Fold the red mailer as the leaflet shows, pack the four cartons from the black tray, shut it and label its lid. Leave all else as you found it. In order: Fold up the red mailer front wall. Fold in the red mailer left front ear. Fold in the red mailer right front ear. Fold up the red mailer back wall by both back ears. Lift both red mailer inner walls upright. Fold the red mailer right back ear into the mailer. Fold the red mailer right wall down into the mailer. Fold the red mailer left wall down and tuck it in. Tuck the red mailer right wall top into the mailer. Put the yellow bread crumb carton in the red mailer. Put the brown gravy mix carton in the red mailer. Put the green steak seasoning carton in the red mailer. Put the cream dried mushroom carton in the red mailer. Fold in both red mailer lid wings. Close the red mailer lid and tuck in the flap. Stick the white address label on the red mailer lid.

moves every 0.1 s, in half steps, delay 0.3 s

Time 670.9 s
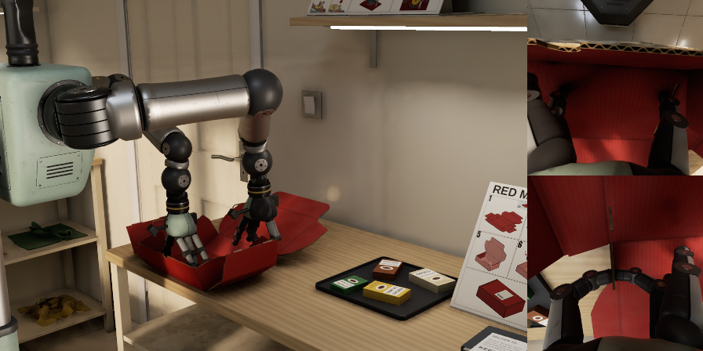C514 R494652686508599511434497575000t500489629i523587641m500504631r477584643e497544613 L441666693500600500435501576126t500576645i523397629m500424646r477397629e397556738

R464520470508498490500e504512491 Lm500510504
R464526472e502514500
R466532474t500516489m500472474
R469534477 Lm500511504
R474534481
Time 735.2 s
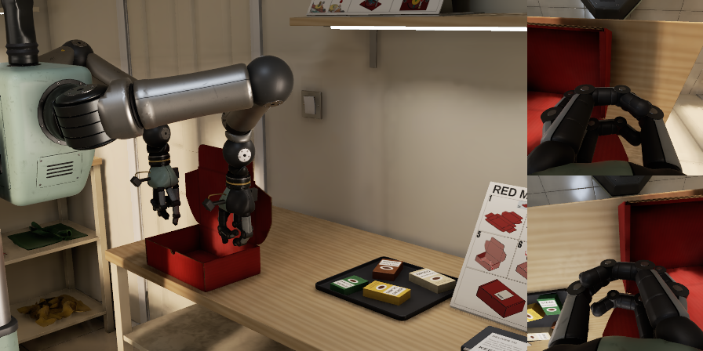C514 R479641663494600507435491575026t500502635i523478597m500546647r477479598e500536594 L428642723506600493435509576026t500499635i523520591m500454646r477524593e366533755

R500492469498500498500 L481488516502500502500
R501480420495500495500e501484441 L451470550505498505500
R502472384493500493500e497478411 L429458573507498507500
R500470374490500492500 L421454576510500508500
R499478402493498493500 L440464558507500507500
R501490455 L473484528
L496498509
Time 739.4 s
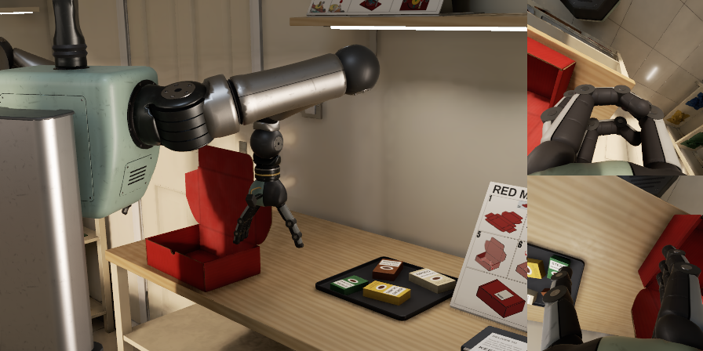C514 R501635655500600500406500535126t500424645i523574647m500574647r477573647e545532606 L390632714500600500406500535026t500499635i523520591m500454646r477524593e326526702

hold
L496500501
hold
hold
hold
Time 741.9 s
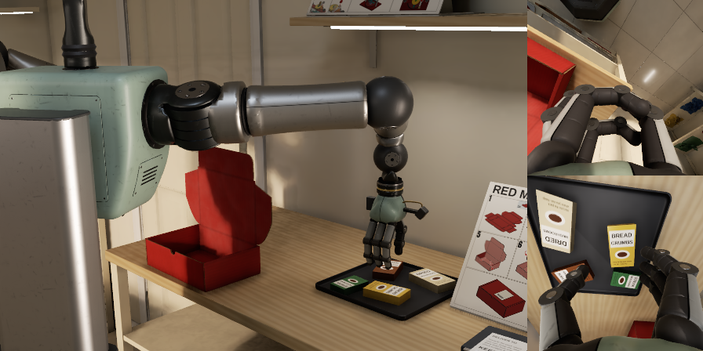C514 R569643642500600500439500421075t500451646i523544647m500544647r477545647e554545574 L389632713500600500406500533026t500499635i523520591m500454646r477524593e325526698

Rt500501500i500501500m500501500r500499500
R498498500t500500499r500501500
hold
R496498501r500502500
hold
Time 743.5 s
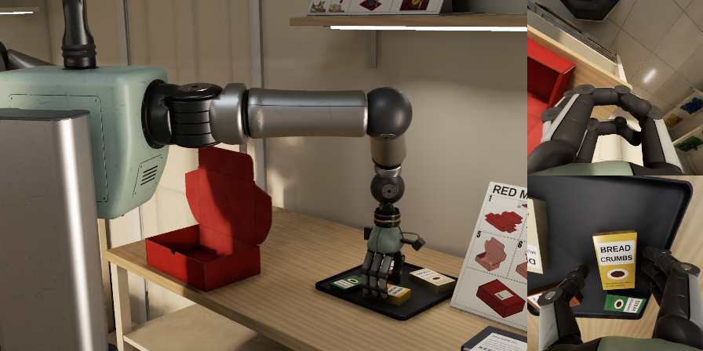C514 R567663640500600499437500422078t500451645i523547647m500547647r477547647e554551578 L389632713500600500406500533026t500499635i523520591m500454646r477524593e325526698

hold
R498500498t500503500i500499500m500498500r500499500
Rt500506500i500496500m500495500r500495500
Rt500509500i500492500m500491500r500492500
Rt500511500i500489500m500489500r500489500
Rt500510500i500488500m500488500r500488500
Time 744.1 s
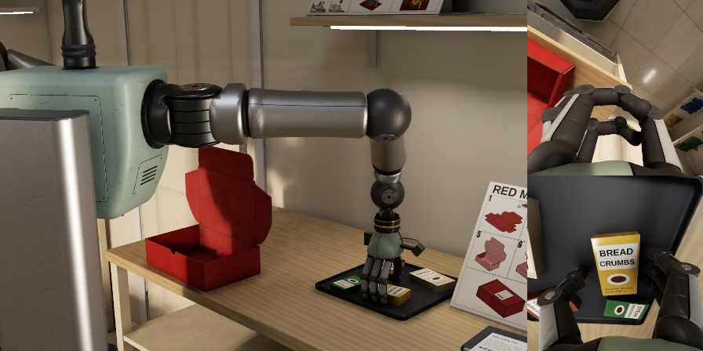C514 R567664639500600500437499422076t500452645i523547647m500546647r477547647e554551578 L389632713500600500406500533026t500499635i523520591m500454646r477524593e325526698

Rt500510500i500489500m500495500r500489500
Rt500504500i500495500m500495500r500495500
Rt500501500i500499500m500499500r500499500
Rt500503500i500499500m500497500r500499500
Rt500507498i500497499m500496499r500497499
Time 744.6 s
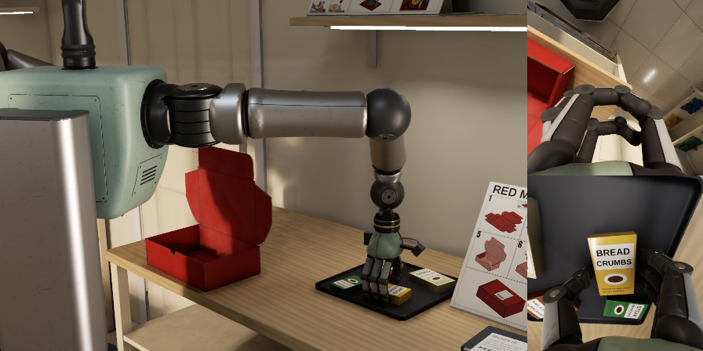C514 R567663639500600500437499422054t500463645i523535647m500535647r477534647e554551578 L389632713500600500406500533026t500499635i523520591m500454646r477524593e325526698

Rt500509498i500496499m500495499r500496499
hold
Rt500509499i500495500m500494500r500495500
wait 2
R496462501502502500500
R492430502502504500500
R472428501500518500500
R446448504500532500500
R427466510500546498500
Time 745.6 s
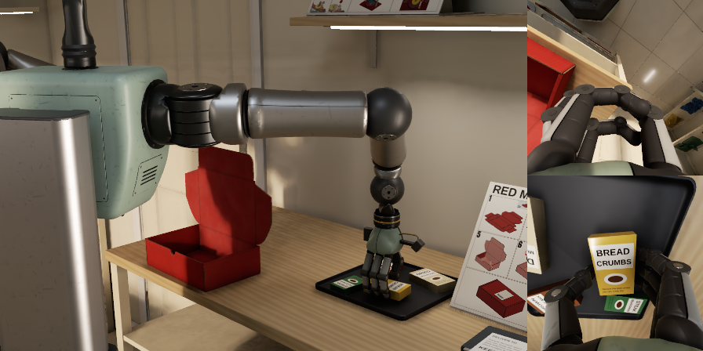C514 R566656640500600500436500423051t500465645i523534647m500534647r477534647e554550575 L389632714500600500406500533026t500499635i523520591m500454646r477524593e325526698

R413478513500556498500
R407484512500558500500
R406486510500558502500
R406486510500560502500
R406484510500562500500
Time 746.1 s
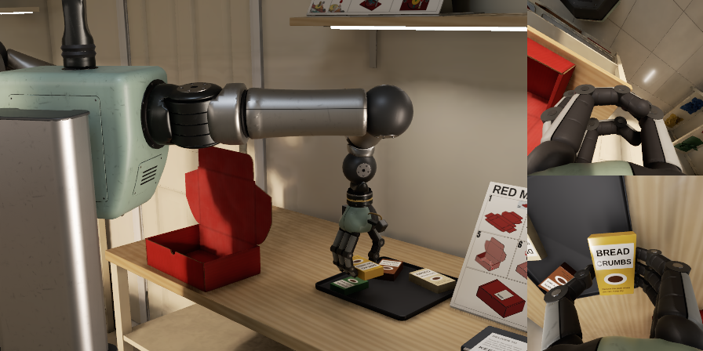C514 R547648642501600500410501457051t500464645i523534647m500534647r477534647e554549574 L389632714500600500406500533026t500499635i523520591m500454646r477524593e325526698

R408484510498560500500
R408486510498560502500e499488557 Le504500501
R409486512500560502500
R407484512500560500500
R408484510500560500500
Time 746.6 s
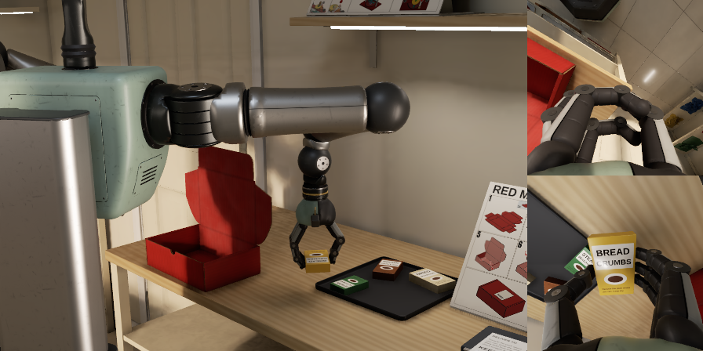C514 R519644646500600500402500518051t500464645i523534647m500534647r477534647e554548585 L389632713500600500406500533026t500499635i523520591m500454646r477524593e325526698

R406484510500562500500e484478585
R408486510500560500500e475472592
R414486510500556500500e472482587
R446490504500536502500e483492548
hold
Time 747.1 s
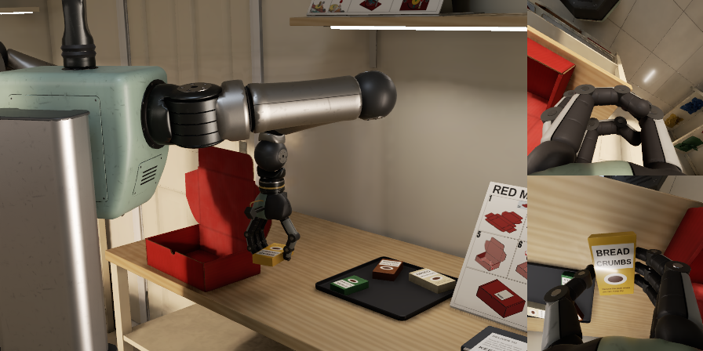C514 R497640648501600500422501563051t500464645i523534647m500534647r477534647e550543607 L389632713500600500406500533026t500499635i523520591m500454646r477524593e325526698

hold
hold
hold
hold
hold
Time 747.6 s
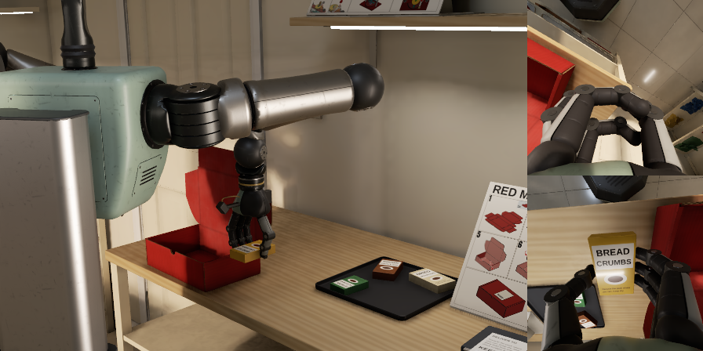C514 R490639649500600500433500574051t500464645i523534647m500534647r477534647e547542613 L389632713500600500406500533026t500499635i523520591m500454646r477524593e325526698

R500500500
hold
hold
hold
R464498537e467476563
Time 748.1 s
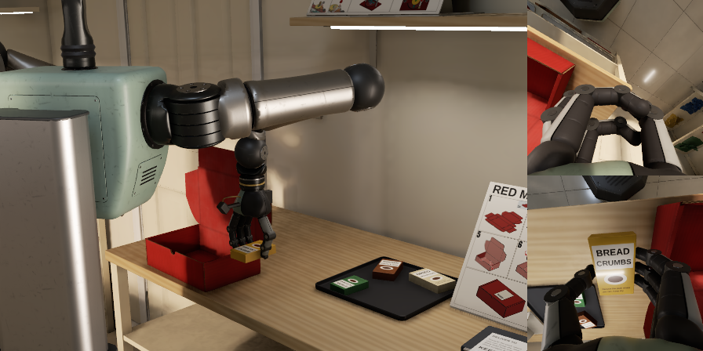C514 R490640649500600500433500574051t500464645i523534647m500534647r477534647e548542613 L389632714500600500406500533026t500499635i523520591m500454646r477524593e325526698

R431498576e440470611
R418498591500500498500e427484618
R417498589e426500602
R421498587e422502591
R426498582e421502578
R432498578e425502565
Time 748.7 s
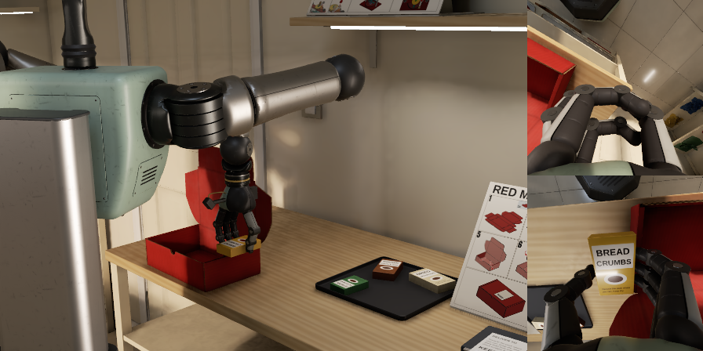C514 R476640665500600500433501574051t500464645i523534647m500534647r477534647e533538636 L389632714500600500406500533026t500499635i523520591m500454646r477524593e325526698

R432500580
R434502580
R437506575
R449520561
R462534544
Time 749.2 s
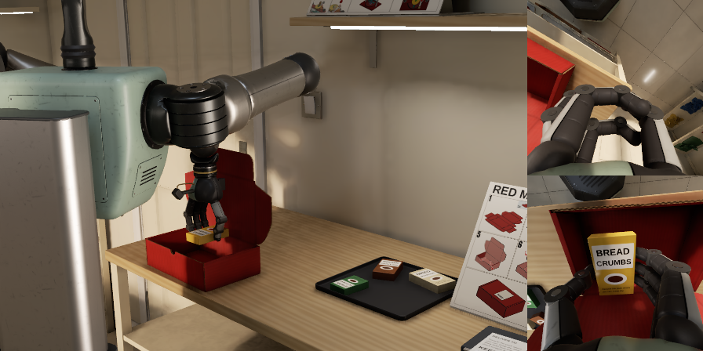C514 R454640691500600499433501575051t500464645i523534647m500534647r477534647e511540655 L389632713500600500406500533026t500499635i523520591m500454646r477524593e325526698

R480554524
R492566510e476542513
R498572500e480540510
R502568498e485540505
R502550498e496544499
